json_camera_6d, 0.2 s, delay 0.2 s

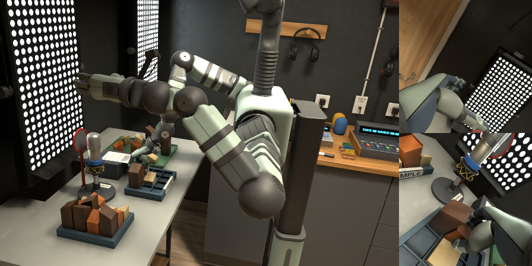R -233 150 1273, -5 95 29, -97 -11 20, 33, tips 13 16 104, 20 62 105, 5 62 105, -8 36 47. L -236 -132 785, -36 -30 88, 93 -5 37, 81, tips 13 10 103, 18 -89 104, 3 -89 105, -11 -90 102. Base. Camera 710, 7 -92 -38
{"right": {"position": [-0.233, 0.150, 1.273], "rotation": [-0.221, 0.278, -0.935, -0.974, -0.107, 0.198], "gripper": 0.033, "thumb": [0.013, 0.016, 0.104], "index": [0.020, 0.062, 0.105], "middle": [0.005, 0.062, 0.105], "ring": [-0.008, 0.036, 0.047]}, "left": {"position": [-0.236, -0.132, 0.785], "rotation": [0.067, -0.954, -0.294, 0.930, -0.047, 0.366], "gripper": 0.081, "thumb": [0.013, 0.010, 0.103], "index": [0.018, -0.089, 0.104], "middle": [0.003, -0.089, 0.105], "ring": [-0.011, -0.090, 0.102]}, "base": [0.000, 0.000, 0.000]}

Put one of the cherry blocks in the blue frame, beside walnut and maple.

{"right": {"position": [-0.232, 0.150, 1.272], "rotation": [-0.221, 0.277, -0.935, -0.974, -0.108, 0.198], "gripper": 0.036, "thumb": [0.013, 0.015, 0.104], "index": [0.020, 0.063, 0.105], "middle": [0.005, 0.063, 0.105], "ring": [-0.008, 0.036, 0.047]}, "left": {"position": [-0.236, -0.132, 0.785], "rotation": [0.068, -0.954, -0.293, 0.929, -0.046, 0.366], "gripper": 0.081, "thumb": [0.013, 0.010, 0.103], "index": [0.018, -0.089, 0.104], "middle": [0.003, -0.089, 0.105], "ring": [-0.011, -0.090, 0.102]}, "base": [0.000, 0.000, 0.000]}
